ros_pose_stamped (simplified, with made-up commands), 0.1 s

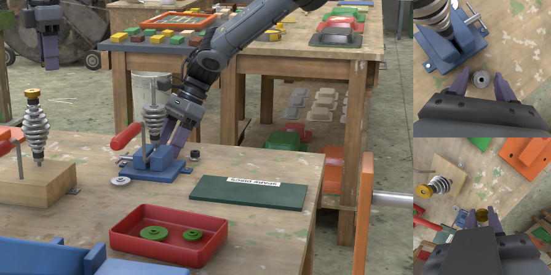R 346 -303 232, 0 0 -100, -73 -68 0, 27. L 229 -87 18, 35 -35 -87, -71 -70 0, 56. Base. Camera 1508 345 513, -91 -24 -33, -25 97 0
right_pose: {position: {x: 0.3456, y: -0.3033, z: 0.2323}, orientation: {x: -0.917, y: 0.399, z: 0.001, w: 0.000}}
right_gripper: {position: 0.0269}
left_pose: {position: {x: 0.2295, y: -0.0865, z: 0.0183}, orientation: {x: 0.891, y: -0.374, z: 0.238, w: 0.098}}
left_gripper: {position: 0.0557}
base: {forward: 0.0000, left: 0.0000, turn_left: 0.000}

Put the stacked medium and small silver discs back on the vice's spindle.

right_pose: {position: {x: 0.3456, y: -0.3034, z: 0.2325}, orientation: {x: -0.917, y: 0.399, z: 0.001, w: 0.000}}
right_gripper: {position: 0.0000}
left_pose: {position: {x: 0.2294, y: -0.0864, z: 0.0185}, orientation: {x: 0.891, y: -0.374, z: 0.237, w: 0.098}}
left_gripper: {position: 0.0157}
base: {forward: 0.0001, left: 0.0000, turn_left: 0.000}
